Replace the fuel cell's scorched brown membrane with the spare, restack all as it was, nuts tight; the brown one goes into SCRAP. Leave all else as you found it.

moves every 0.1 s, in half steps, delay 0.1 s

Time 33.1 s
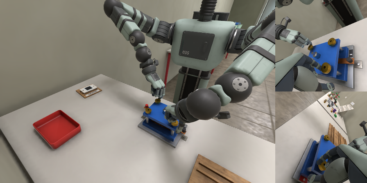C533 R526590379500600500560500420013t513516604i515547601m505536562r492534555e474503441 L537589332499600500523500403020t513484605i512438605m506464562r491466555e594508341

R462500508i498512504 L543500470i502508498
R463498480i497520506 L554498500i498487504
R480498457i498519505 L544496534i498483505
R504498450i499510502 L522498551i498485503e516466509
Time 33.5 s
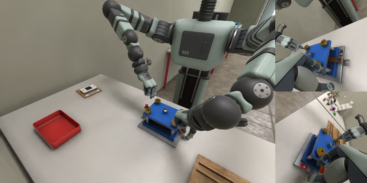C533 R518591378500600500559500419017t513517604i513555604m505537562r492534555e471506449 L545590327500600500523500403015t513483605i514449603m506464562r491466555e598507339

R528498467 L492498544
R539498490 L471498525
R536500510 L464498506
R531500515 L470500501
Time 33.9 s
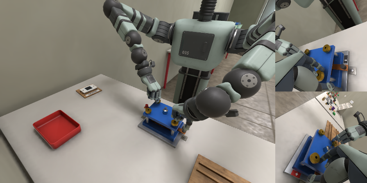C533 R523590372500600500559500419020t513516604i512562605m505537562r492534555e473504440 L543590335501600500523500403020t513484605i514439605m506464562r491466555e599503341

R530500503 L475498511
R523500489500510500500 L487500523498510502500i498506500
R513500489500550500500i502494499 L495498518500546500500i499505500
R506500496500584500500i501498500 L502498508500578500500i500502500
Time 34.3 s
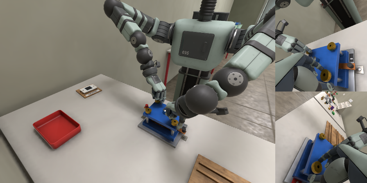C533 R528591371500600500553500415020t513516604i512563605m505537562r492534555e475503436 L539590338500600500516500401021t513484605i512438605m506464562r491466555e595504342

R502498500500588500500e549464440 L502498502500584500500i501500500
R502498500500580500500i500501500 L504498502500576500500
R504500500500576500500i499501500 L504498502500570500500i500499500
R504498500498576500500 L504498500500568500500
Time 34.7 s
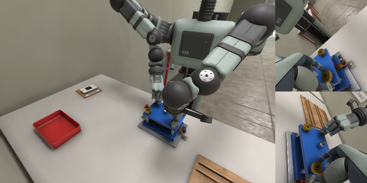C533 R528591371500600501494501400020t513516604i513562605m505537562r492534555e485496425 L538589338500600500458500409020t513484605i513438605m506464562r491466555e583509348

R504498500498578500500 L504498500500568500500
R502500502500582500500 L502498502500574500500
R500500502500594500500e615498441 L502498502500586500500e456522544
R500498502498590500500 L500498502500580500500e464524536
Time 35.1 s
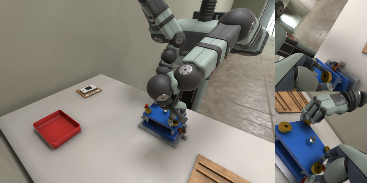C533 R528591371500600501441501419020t513516604i512562605m505537562r492534555e511487409 L539589338500600500417500444021t513484605i513438605m506464562r491466555e574511356

R502498500498554500500 L502498502500546500500
L502500502500514500500
hold
hold
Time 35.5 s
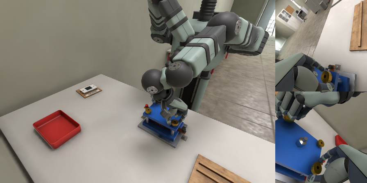C533 R528590371500600500418500443020t513516604i512562605m505537562r492534555e522488403 L539590338500600500405500470021t513484605i513438605m506464562r491466555e569514362

R502500502t500503500i500497500 L502500504500500500500t500497500i500503500e502514490
Rt500505500i500495500 L502502504t500495500i500505500
Ri500495500 Lt500494500i500505500
Rt500504500i500495500 Lt500495500i500506500
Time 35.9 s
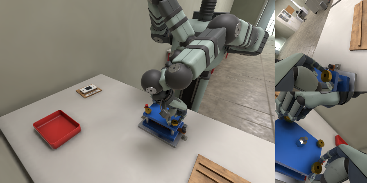C533 R528591371500600500418500443015t513520604i513559605m505537562r492534555e522488403 L539590338500600500404500470016t513480605i513441606m506464562r491466555e569515361

Rt499504500i500495500 L502500502t500495500i500506500
Rt500504500i500499500 Lt500495500i500501500
Ri501495499 Lt500494498i501508498m500500499
R500500502500492502500t501510497i502487496m500500498r500500499 L502500502500492500500t501487496i502515495m500500497r500500498
R500500502500456502500t502517494i503480493m500500497r500500497 L502500502500458500500t502481493i503521492
